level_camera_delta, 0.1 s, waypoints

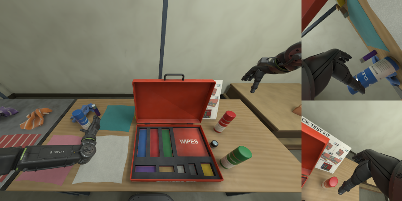R 441 257 381, 0 100 0, 30 0 95, 81, tips 13 -10 103, 18 89 104, 3 90 105, -11 90 102, -24 88 86. L -377 527 352, -79 15 60, -60 5 -80, 81, tips 13 10 103, 18 -89 104, 3 -90 105, -11 -90 102, -24 -88 86. Base. Head 0 43. Camera 650, 0 68 73, 100 0 0

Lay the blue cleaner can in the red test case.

R500500500500498500500 L487509497505505514500 B500501500 E499500
